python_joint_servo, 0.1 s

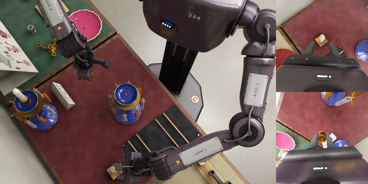R joints 85 76 -114 130 -67 -19 -149, 303 -284 209, 0 0 -100, 95 32 0, 27. L joints 61 21 -90 63 -42 -4 -123, 579 0 127, 20 -46 -87, -91 -40 0, 50. Torso joints 914. Base. Camera 656 92 1387, -30 -13 -95, -44 90 2
right.servo_j([1.486, 1.329, -1.992, 2.265, -1.177, -0.336, -2.595])
right.gripper.move(0.027)
left.servo_j([1.073, 0.364, -1.562, 1.108, -0.732, -0.064, -2.142])
left.gripper.move(0.050)
torso.move(0.914)
base.move(0.000, 0.000, 0.000)

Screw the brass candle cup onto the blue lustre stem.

right.servo_j([1.556, 1.254, -1.988, 2.303, -1.240, -0.291, -2.569])
right.gripper.move(0.000)
left.servo_j([1.070, 0.360, -1.564, 1.101, -0.728, -0.064, -2.144])
torso.move(0.917)
